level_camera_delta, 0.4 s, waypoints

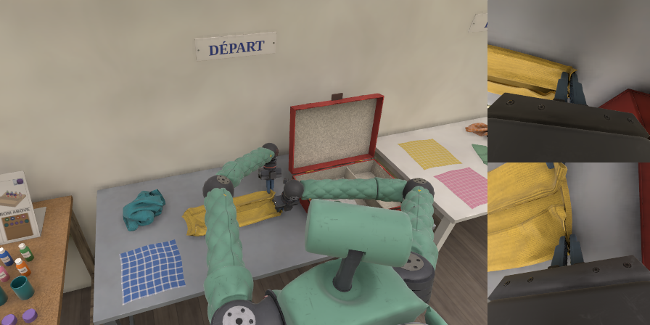R 192 1174 1126, -18 92 33, 94 7 33, 7. L 153 1174 1255, 5 93 -37, 95 7 31, 6. Base. Camera 1192, 1 62 78, 100 -1 0

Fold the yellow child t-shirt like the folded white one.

R498505499500500500499 L497503499500500500501 B500500500
